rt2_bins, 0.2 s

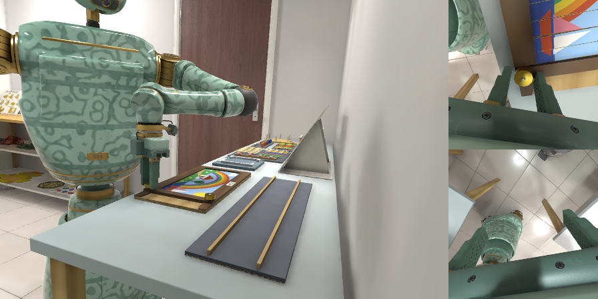R 529 -355 324, 0 0 -100, 0 -100 0, 110. L 363 107 33, 0 0 -100, 96 29 0, 33. Base. Camera 1039 -57 240, -86 48 -16, 48 87 5

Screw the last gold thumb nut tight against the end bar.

0 128 128 128 128 128 128 0 128 128 128 128 128 214 178 128 128 128
